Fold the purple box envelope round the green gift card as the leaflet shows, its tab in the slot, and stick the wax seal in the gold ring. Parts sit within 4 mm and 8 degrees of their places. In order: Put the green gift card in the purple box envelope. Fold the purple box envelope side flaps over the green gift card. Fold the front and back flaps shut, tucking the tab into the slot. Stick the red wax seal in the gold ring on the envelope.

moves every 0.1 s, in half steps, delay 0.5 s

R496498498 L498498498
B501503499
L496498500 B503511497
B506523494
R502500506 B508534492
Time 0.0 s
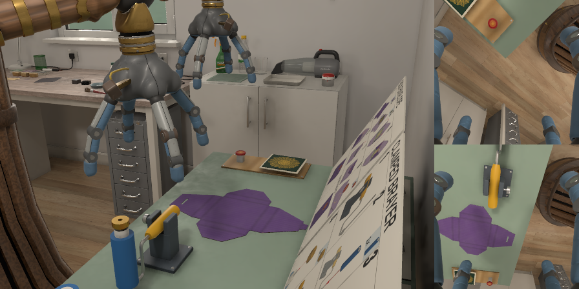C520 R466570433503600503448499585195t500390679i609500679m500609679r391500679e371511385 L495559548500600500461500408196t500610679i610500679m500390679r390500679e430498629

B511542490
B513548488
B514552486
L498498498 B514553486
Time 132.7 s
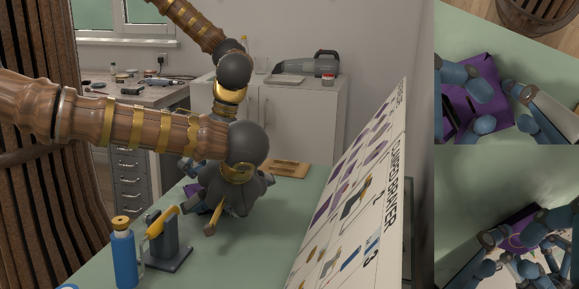C520 R500610458490572569466433565016t500499679i534500633m500534632r466500632e408528400 L489613492475597503433480572017t500502679i534500632m500466632r466500632e506552594

R502506498513498506500t500499500 Lt500496498
R502508498507498505500 L498500502t500496498
R500510502501500504500 Lt500495498
R498510502496500503500
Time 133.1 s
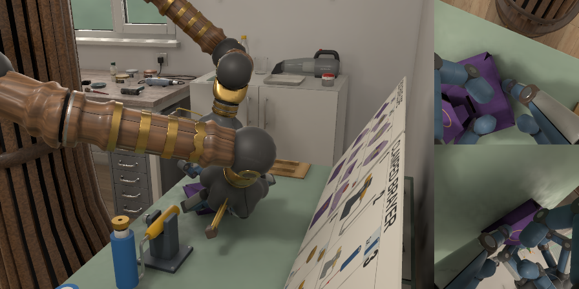C520 R500610459485565574469425559015t500500679i534500633m500534632r466500632e412530403 L489613492475597503433480572018t500502680i534500632m500466632r466500632e506552594

R497510505492500501500 Lt500496498
R497508506488502500500
R497504506486502498500t500498501 Lt500499499
R497500505486502498500 Lt500498499
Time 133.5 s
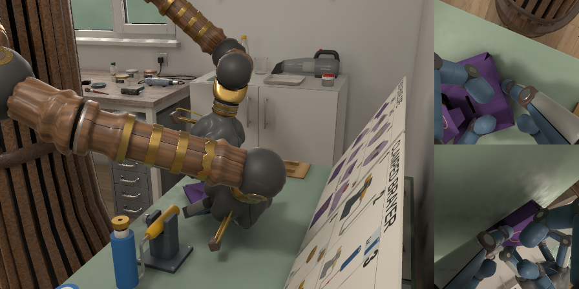C520 R501612458482560578472421554013t500502678i534500633m500534632r466500632e416531406 L489613492475597503433480572016t500501679i534500632m500466632r466500632e506552594

R499500504488500498500 Lt500498499
R498498502494500499500
Rt500501500 Lt500499499
hold
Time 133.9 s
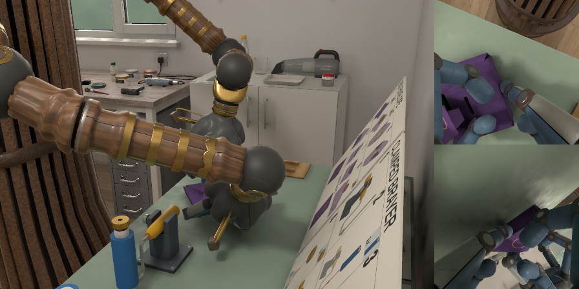C520 R500614459482565574472425560015t500500679i534500633m500534632r466500632e415530405 L489613492475597503433480572015t500499679i534500632m500466632r466500632e506552594

Rt500502499
R499500504t500500499 Lt500498498
R499500504498500498500 L498498502495500497500
R499498504496500499500t500501499 L498498502491498491500
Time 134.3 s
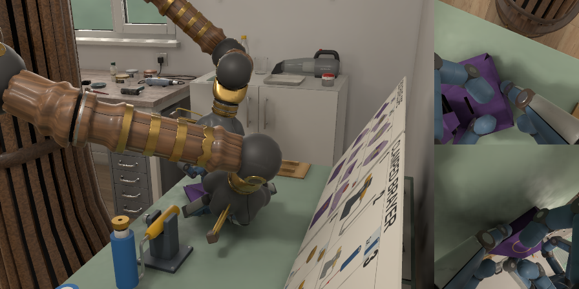C520 R500614458483569570472428564017t500498680i534500633m500534632r466500632e414529404 L489613492475597503433480572015t500499679i534500632m500466632r466500632e506552594

R499498504496500499500 L497500505486496486500
R497498505496500499500 L495500505481496480500t500497498e489508538
R497498505496500499500t500502499 L495500505478496475500t500496498
R499498504496500499500t500502499 L495500505476496471500
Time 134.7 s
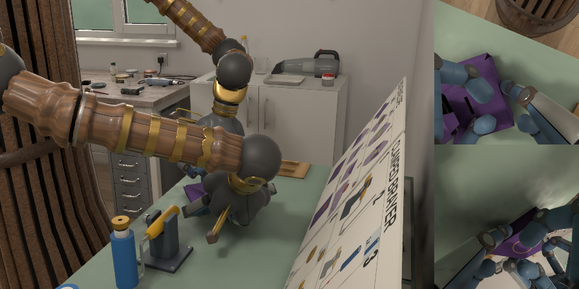C520 R500615459483570570472429564016t500499679i534500633m500534632r466500632e414529404 L489614492476597502433482572015t500500678i534500632m500466632r466500632e505552595

L495502505476496471500t500496498
L495502505476500471500t500497499
Rt500502500 L493504505476502469500t500498499
L495504505473504467500t500499500e485502553
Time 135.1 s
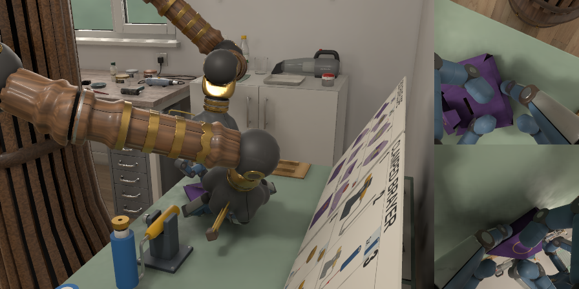C520 R500614459484572567471431567016t500499679i534500633m500534632r466500632e413528403 L489614492490599489430501571015t500500678i534500632m500466632r466500632e502555604

L495504505473508465500
Rt500504498 L495504505473512467500t500499499
Rt500505497 L495506505476512471500
Rt500506496 L497506505478510471500
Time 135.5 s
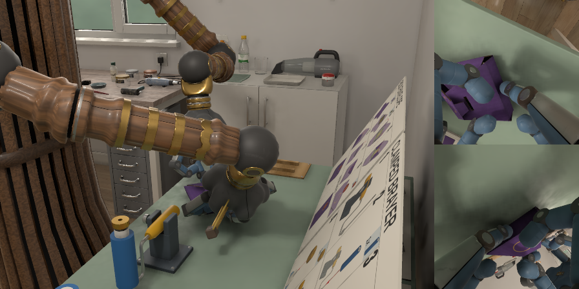C520 R500614459484573567471432567015t500500679i534500633m500534632r466500632e413528403 L489614493513595471433530568014t500499678i534500632m500466632r466500632e497558616

Rt500497501 L498506502478510473500
Rt500494503 L498504502481508478500
Rt500496502 L498502502484504486500
Rt500498501 L498502502489502491500
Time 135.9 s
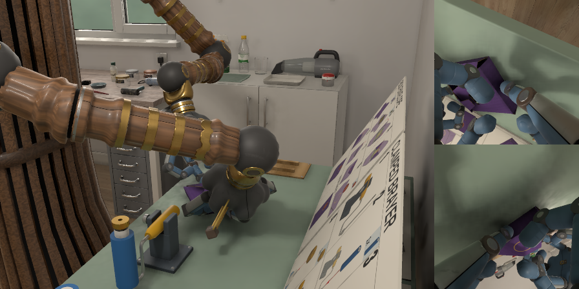C520 R500614459484573567471432567012t500503678i534500633m500534632r466500632e413528402 L488615493531582452448557563015t500500678i534500632m500466632r466500632e494557627

Rt500498500
hold
Rt500499500 Lt500499500
hold
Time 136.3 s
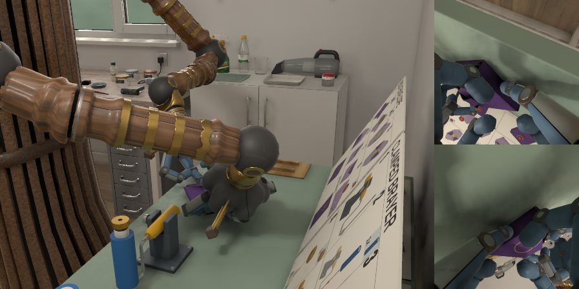C520 R500614459484573567471432567015t500500679i534500633m500534632r466500632e413528402 L488616493541568439462573557015t500499678i534500632m500466632r466500632e490557635

Lt500500501
R496498503496500499500
R497498505485498496500t500501500e505476489
R497496506475496493500 Lt500502501
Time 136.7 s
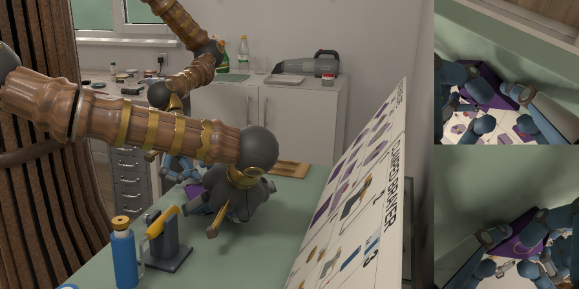C520 R500614459484573567471432567016t500499679i534500633m500534632r466500632e413528403 L488616493541566437464575555014t500499678i534500632m500466632r466500632e489557636

R499494506471496492500t500501500 Lt500501500
R497494506468496490500
R497494506468494490500 Lt500503501
R499494506471494492500 Lt500502500
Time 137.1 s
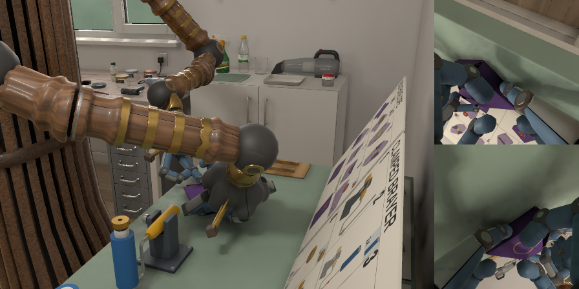C520 R500615459485576563470436570016t500499679i534500633m500534632r466500632e413525401 L488616493541566437464575555014t500499679i534500632m500466632r466500632e489557636

R499494506473496494500
R499494506473496494500e528460500
R497496506475494493500 Lt500500501
R497496505477492495500 Lt500499500
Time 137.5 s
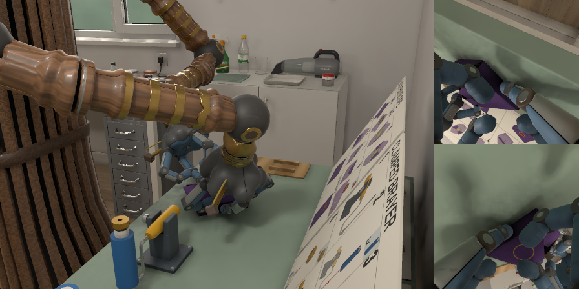C520 R500614459488589543463455582015t500500679i534500633m500534632r466500632e415516397 L488616493541566437464575555014t500499678i534500632m500466632r466500632e489557636

R499496504479492495500 Lt500500501
R499496504483494494500 Lt500502501
R497496505485496494500
R497496505487496496500
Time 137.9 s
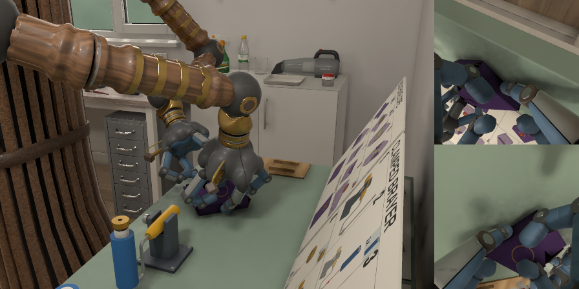C520 R500613459491597524458474587016t500499679i534500633m500534632r466500632e420508397 L488616493541566437464575555015t500500678i534500632m500466632r466500632e489557636

R497498505489498495500t500502499m501500501
R498498502493498495500 Lt500502501
hold
R496500503498500500500t500503498
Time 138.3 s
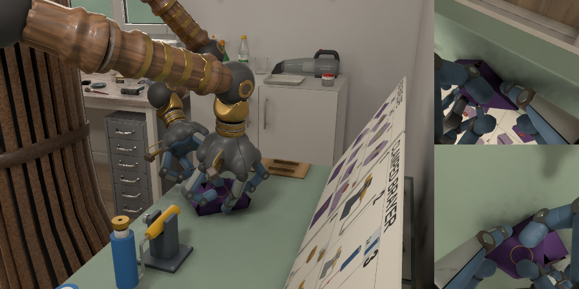C520 R500613459495599511454488588015t500499679i534500633m499534631r466500632e424503398 L488616493541566437464575555014t500499678i534500632m500466632r466500632e489557636

Rm500501501
Rt500504498
hold
Lt500503501
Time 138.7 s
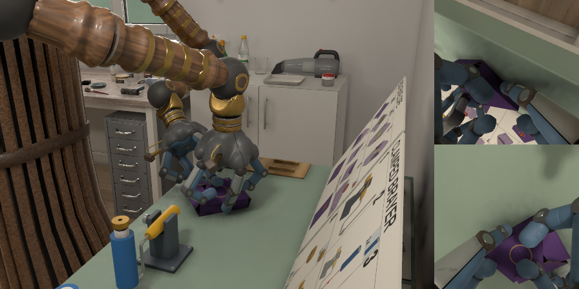C520 R500613460497600506452494587016t500499679i534500633m500534632r466500632e425502398 L488616493541566437464575555015t500500678i534500632m500466632r466500632e489557636

R498500502502500502500t500504498e502500502
R498502502504500501500e500504502
R498502502504500501500t500504498e500506502 Lt500502501
R496502503504500501500e500506502 Lt500501501
R497502505504500501500t500504498
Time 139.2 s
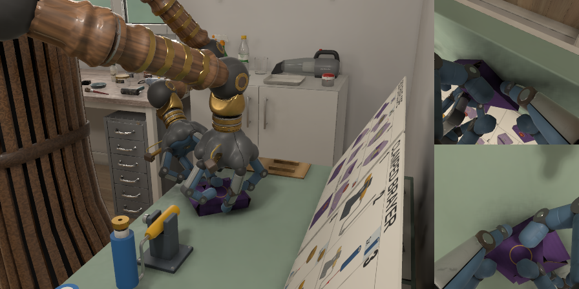C520 R500613460497600505452494588015t500499679i534500633m500534632r466500632e425502398 L488616493541566437464575555015t500500678i534500632m500466632r466500632e489557636

R497502505 Lt500501501
Rt500503498 Lt500502502
R497502505t500502498
hold
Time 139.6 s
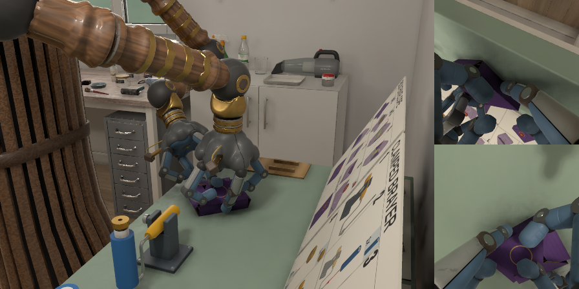C520 R500613460496600508452491587015t500500679i534500633m500535632r466500632e425502398 L488616493541566437464575555015t500500678i534500632m500466632r466500632e489557636

Lt500502501
Lt500504501
Rt500504498m500500499 Lt500504502
hold
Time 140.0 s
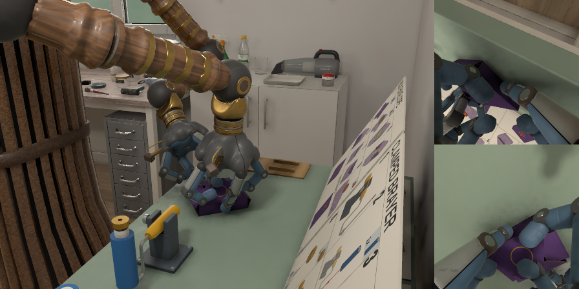C520 R500613460495599509452490587015t500500679i534500633m500535633r466500632e425502398 L488616493541566437464575555014t500499679i534500632m500466632r466500632e489557636

Lt500503501
Rt500503499 Lt500503501
Lt500504501
Lt500503501
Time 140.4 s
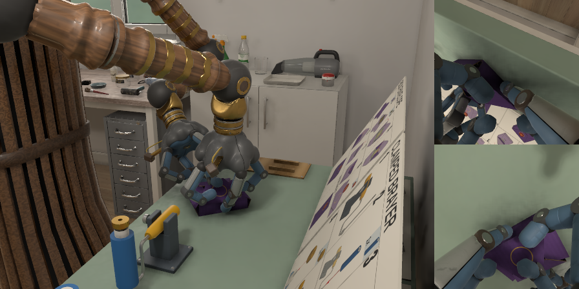C520 R500613460495599509452490587015t500500678i534500633m500535632r466500632e425503398 L488616493541566437464575555015t500500679i534500632m500466632r466500632e489557636

Rt500502499m500500501
Rt500501499
R496500503496500499500 Lt500502501
R498500502491500495500 Lt500501501
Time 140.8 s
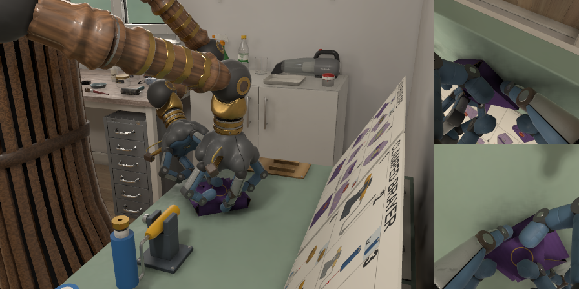C520 R500613460495599509452490587014t500501678i534500633m500534631r466500632e425502398 L488616493541566437464575555015t500500679i534500632m500466632r466500632e489557636

R498500502489500493500
R498500502489500493500
R496500503489500493500t500501500 Lt500502502
R496500503489500493500
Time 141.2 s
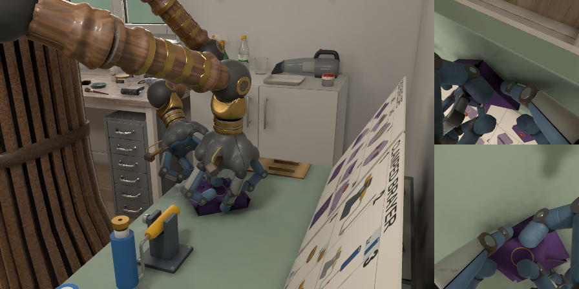C520 R500613460495599509452490587014t500501678i534500633m500534632r466500632e425502399 L488616493541566437464575555015t500500678i534500632m500466632r466500632e489557636

R496500503489500495500t500501500 Lt500503501
R498500502491500495500t500500499 Lt500502501
R498500502t500499500 Lt500503501
hold
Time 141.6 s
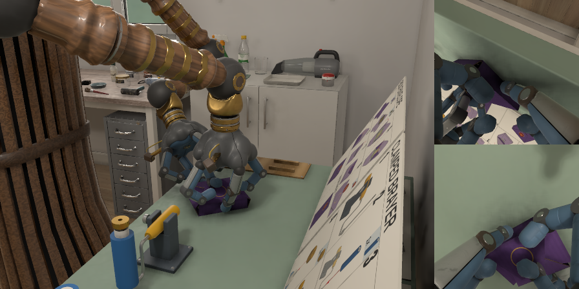C520 R500613460500600501452499588014t500501678i534500633m500534632r466500632e427500399 L488616493541566437464575555015t500500678i534500632m500466632r466500632e489557636

Rt500501499 Lt500504501
hold
Rt500502499
Lt500502501
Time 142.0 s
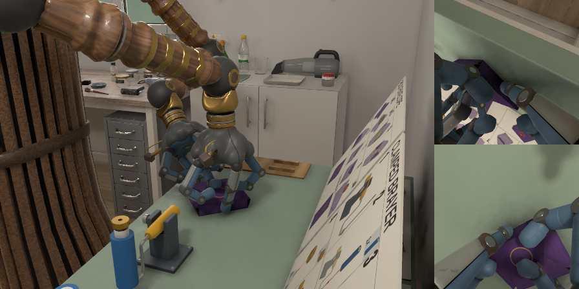C520 R500613460503600494452507588015t500500679i534500633m500534632r466500632e428500400 L488616493541566437464575555015t500499679i534500632m500466632r466500632e489557636

Rt500502499
hold
hold
R500500498 Lt500501501
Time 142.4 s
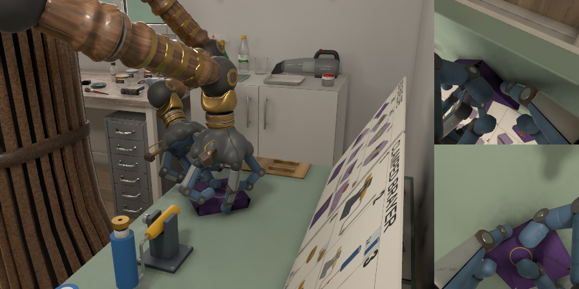C520 R500614460503600494452507588015t500499679i534500633m500534632r466500632e428500400 L488616493541566437464575555015t500500678i534500632m500466632r466500632e489557636

R499500496498500500500
hold
Rt500501500 Lt500502502
hold
R498498500 Lt500503502
Lt500504502
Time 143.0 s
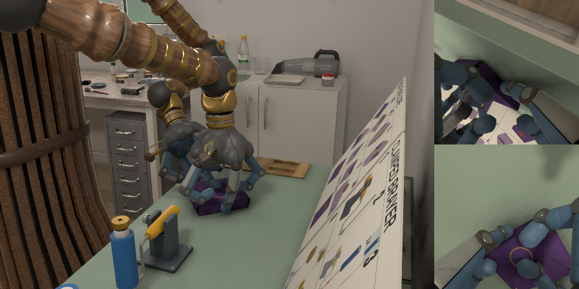C520 R500614460503600494452507588015t500500678i534500633m500534632r466500632e428500400 L488616493541566437464575555015t500500678i534500632m500466632r466500632e489557636

hold
hold
R498500500 Lt500504502
hold
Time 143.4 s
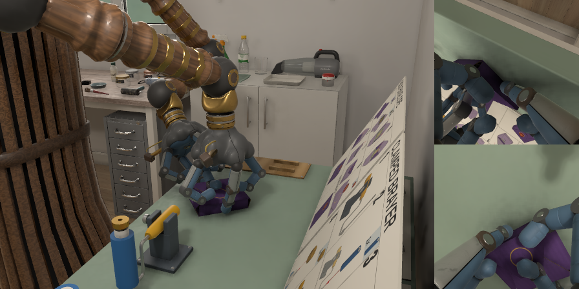C520 R500614460503600493452507588014t500500679i534500633m500534632r466500632e428499400 L489616493541566437464575555014t500499679i534500632m500466632r466500632e489557636

R500500498 Lt500505502
R499502496
Lt500504502
hold
Rt500499500
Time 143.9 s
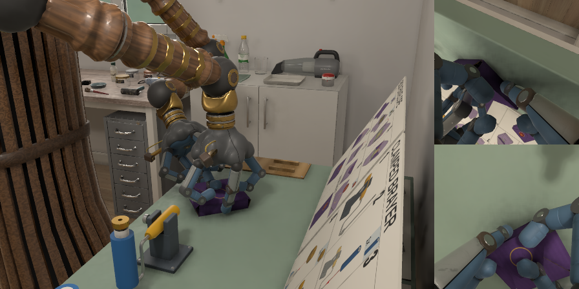C520 R500614459503600493452507588014t500500679i534500633m500534632r466500632e428499400 L489616493541566437464575555015t500500679i534500632m500466632r466500632e489557636

hold
hold
R498498500498500498500
hold
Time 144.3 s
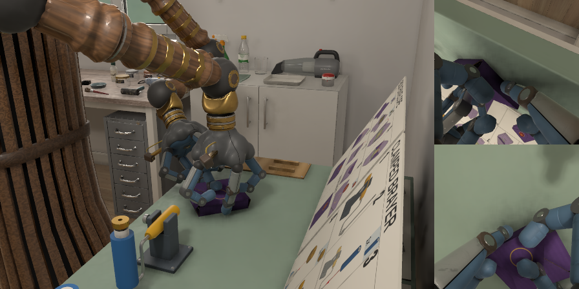C520 R500614459503600494452507588014t500501679i534500633m500534632r466500632e428500400 L489616493541566437464575555015t500500679i534500632m500466632r466500632e489557636

R498500502498500498500m500500499
R497500505498500498500
R497500506498500498500
R497498506
R497498506m500500501
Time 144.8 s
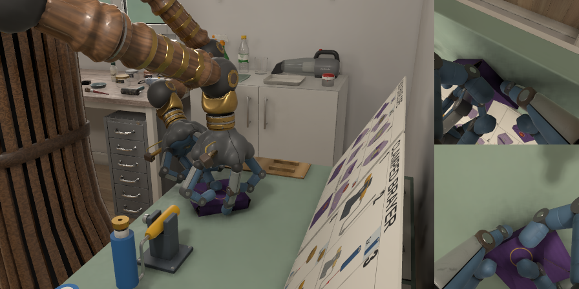C520 R500614459504600493452508587015t500500679i534500633m500534632r466500632e428499400 L489616493541566437464575555015t500500679i534500632m500466632r466500632e489557636

R497500506
R497500506t500502499
R495500507 Lt500505502
Rt500503499
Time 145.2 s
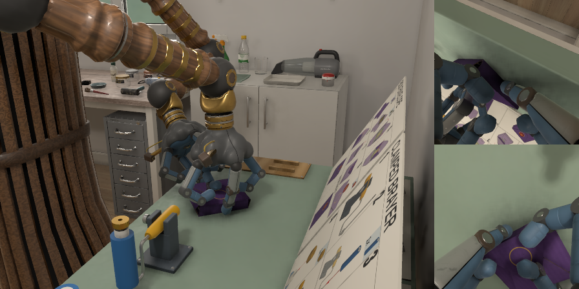C520 R500614460505600491452510587016t500499679i534500633m500534631r466500632e429500400 L489616493541566437464575555015t500500679i534500632m500466632r466500632e489557636

R495500507498500500500
Rt500504498
Rt500505498 Lt500504502
Rt500505497
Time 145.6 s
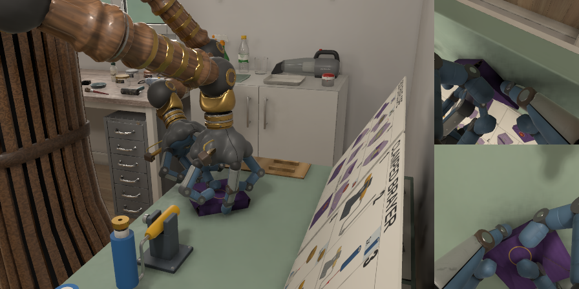C520 R500614461505600491452510587017t500498680i534500633m500534632r466500632e429500400 L489616493541566437464575555015t500500679i534500632m500466632r466500632e489557636

Rt500504498
Rt500504498 Lt500503502
Rt500504498
R496500503500500498500
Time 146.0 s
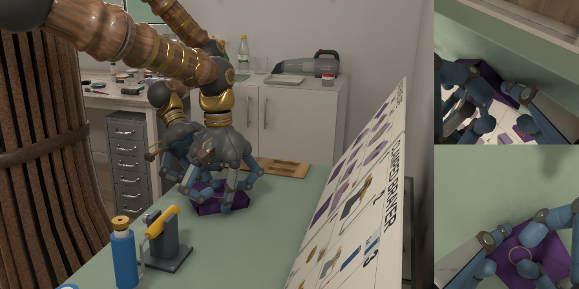C520 R500614461505599490452511587017t500498680i534500633m500534632r466500632e430500401 L489616493541566437464575555015t500500678i534500632m500466632r466500632e489557636

Rt500506496 Lt500504502
R497500505498500498500t500505497e509496505
R497500505494500497500t500504497
R497500505494500497500t500505497
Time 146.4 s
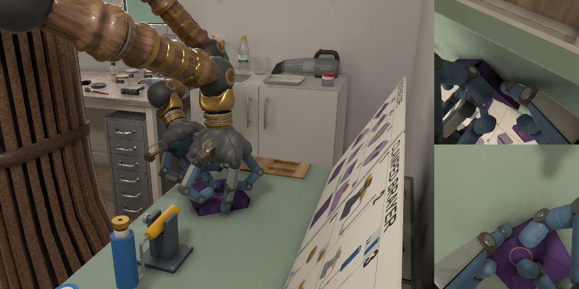C520 R500614461505599490452511587016t500499680i534500633m500534632r466500632e430500401 L488616493541566437464575555015t500500678i534500632m500466632r466500632e489557636

R496500503494500497500
R498500502494500497500 Lt500503502
R498500502495500497500t500505497
hold
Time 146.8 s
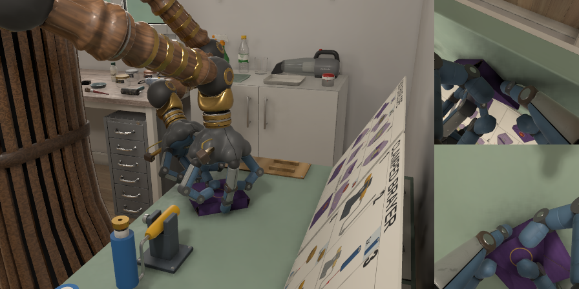C520 R500614461507599488453514587015t500499679i534500633m500534632r466500632e431499401 L488616493541566437464575555015t500500678i534500632m500466632r466500632e489557636

R496500503498500498500
Rm500501501
hold
R498502500500500500500
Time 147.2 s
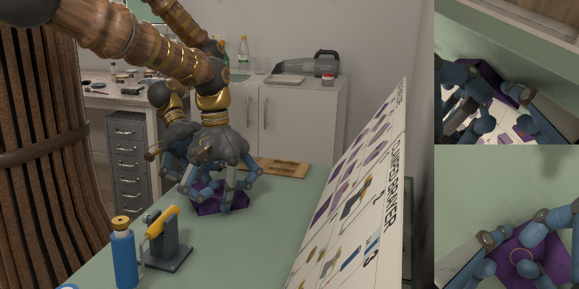C520 R500614461509598484453518586015t500499679i534500633m500534632r466500632e432498402 L488616493541566437464575555015t500500679i534500632m500466632r466500632e489557636

R498500498506502503500 L498500500500502500500
R499500496513504508500 L498500502500504500500
R501500494520504511500 L498500502500506500500
R503498490526506513500 L499498504502510502500
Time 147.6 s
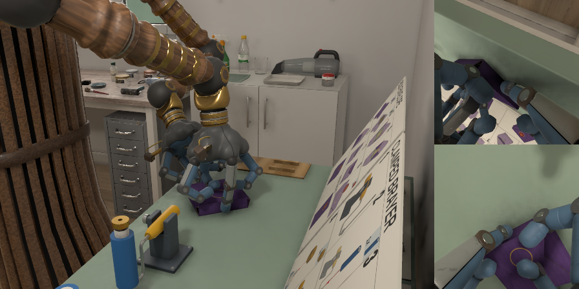C520 R500614461509598483453519586015t500500679i534500633m500534631r466500632e432498402 L488616493541566437464575555015t500500679i534500632m500466632r466500632e489557636

R504498485537510517500t500503499 L501496506507514505500
R506498483547512520500 L501494508511516507500
R504502483553514521500t500498502m500499500 L503492506515520506500
R502504484555514521500t500496502 L503492504517522506500
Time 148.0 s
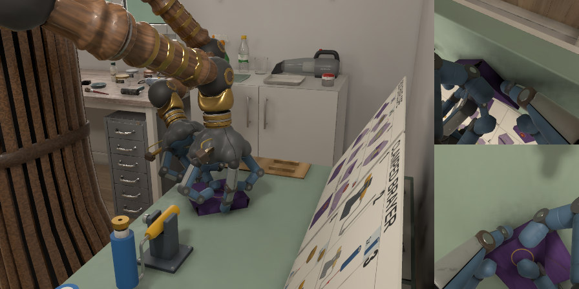C520 R500614461503600493454508589014t500502678i534500633m500535632r466500632e429500401 L488616493540566436465575556015t500500679i534500632m500466632r466500632e491556637

R500504488553514519500 L502490502515522506500t500500499
R499504492547512516500e491560521 L502490500513518506500t500498499
R499502496527508508500 L500494502509510505500
L498498502502504502500t500498499
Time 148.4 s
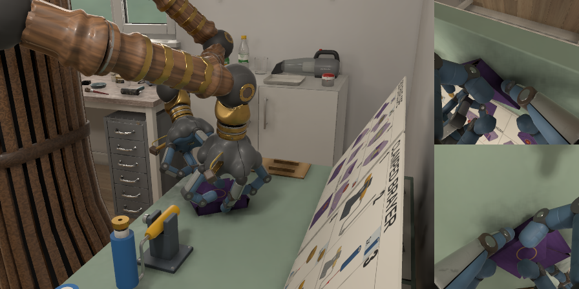C520 R501614459489596526464472589011t500504677i534500633m500535632r466500632e421509398 L489615495529572437470569566017t500502680i534500632m500466632r466500632e501546636

hold
R496498503 L498498502
hold
hold
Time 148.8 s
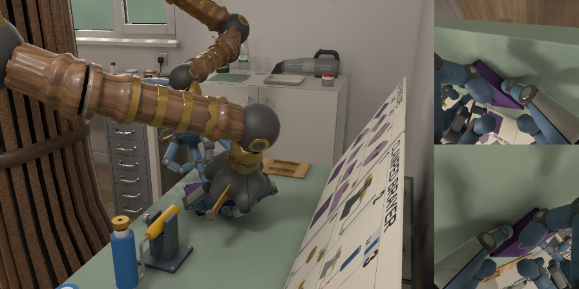C520 R501614457483581556476441577014t500500679i534500633m500534632r466500632e416521400 L489614495519579442476561575016t500501679i534500632m500466632r466500632e512535631

R500500498
hold
R498500500
hold
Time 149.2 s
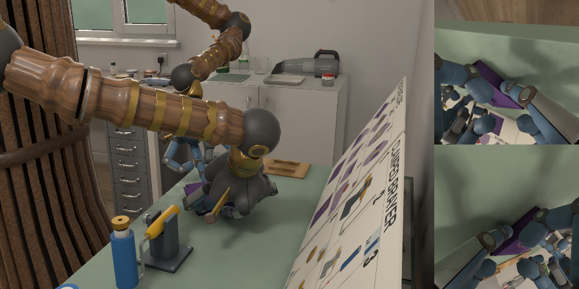C520 R501614458483581556476441577014t500500679i534500633m500534632r466500632e416521400 L489613495518579441476562575015t500500678i534500632m500466632r466500632e512534631

hold
hold
R499502504513500504500 L498498498
R497506506525500509500 L499496496
R497506506523500507500 L501496496
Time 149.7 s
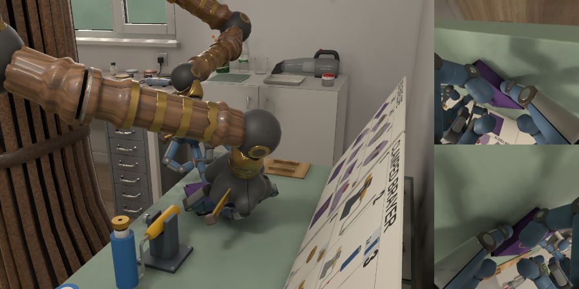C520 R501615457483581556476441577014t500500679i534500633m500534632r466500632e416521400 L489613495518579441476562575015t500500678i534500632m500466632r466500632e512534631

R497504506515500504500 L501498496
R497502506508500503500 L499498496
R497500505t500499501 L497498496
Rt500498501
L500498498
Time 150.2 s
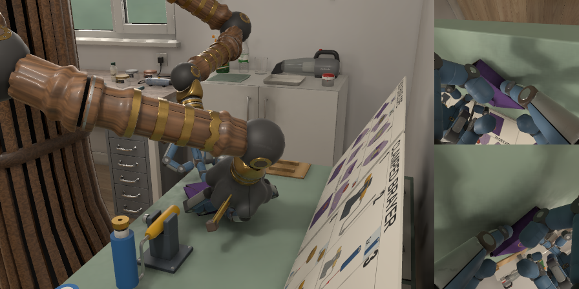C520 R501615458480573565478432570014t500501678i534500633m500534632r466500632e418526404 L489613495518579441476561575015t500500678i534500632m500466632r466500632e513534631

Rt500497501
hold
L498500500
hold
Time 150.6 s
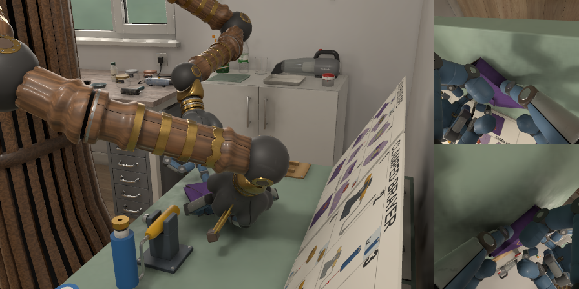C520 R500616459479569569479428566013t500501678i534500633m500534632r466500632e418528405 L489613494518579441476561575015t500500678i534500632m500466632r466500632e513535630

hold
Le507492493
R496500503t500497502 L500498498
hold
L500500498t500499500
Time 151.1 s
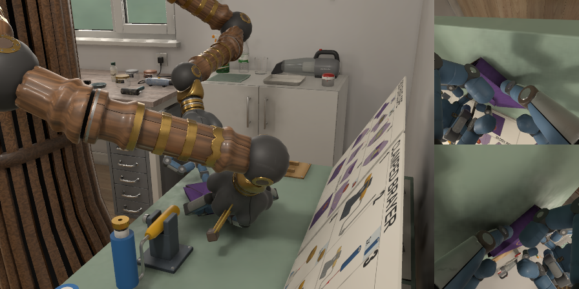C520 R500616459479569569479428566014t500501678i534500633m500534632r466500632e418528405 L489613494518579441476561575015t500500679i534500632m500466632r466500632e513535630

hold
hold
R498494500496500499500 L498492502502500500500
R500486498490500497500t500496502 L499484506504500501500
R499472494479500493500e494458473 L504472512508508501500
